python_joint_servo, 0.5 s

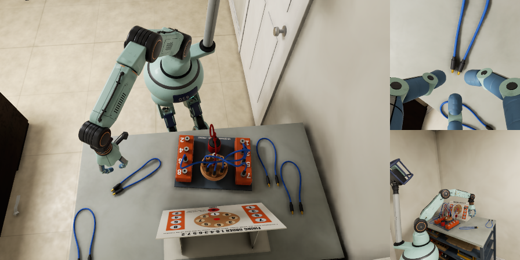R joints 50 36 68 6 71 -46, 387 -454 180, 0 0 -100, 100 -9 0, 27, tips 0 -21 147, 19 11 147, -18 11 146. Torso joints 272. Base. Camera 907 -359 1213, -44 21 -87, 44 90 0
arm.servo_j([0.867, 0.635, 1.184, 0.111, 1.239, -0.807])
arm.gripper.move(0.027)
arm.move_thumb(0.000, -0.021, 0.147)
arm.move_index(0.019, 0.011, 0.147)
arm.move_middle(-0.018, 0.011, 0.146)
torso.move(0.272)
base.move(0.000, 0.000, 0.000)

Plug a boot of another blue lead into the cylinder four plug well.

arm.servo_j([0.847, 0.697, 1.177, 0.112, 1.182, -0.859])
arm.gripper.move(0.026)
arm.move_thumb(0.000, -0.022, 0.147)
arm.move_middle(-0.019, 0.011, 0.146)
